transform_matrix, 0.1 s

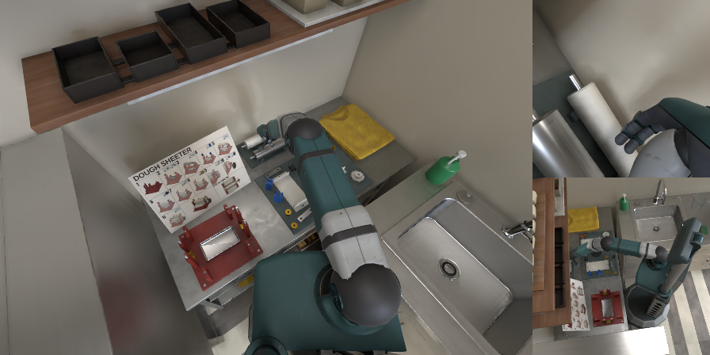R 765 174 100, 16 -24 -96, 82 58 -1, 58, tips 15 11 124, 21 83 125, 4 84 125. Base. Camera 9 174 971, 53 1 -85, 1 -100 0
matrix: -0.554 0.816 0.164 0.765 0.780 0.578 -0.241 0.174 -0.292 -0.006 -0.956 0.100; gripper: 0.058; thumb: 0.015 0.011 0.124; index: 0.021 0.083 0.125; middle: 0.004 0.084 0.125
base: 0.000 0.000 0.000

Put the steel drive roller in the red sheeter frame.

matrix: -0.541 0.826 0.160 0.768 0.792 0.564 -0.236 0.166 -0.285 -0.001 -0.959 0.074; gripper: 0.057
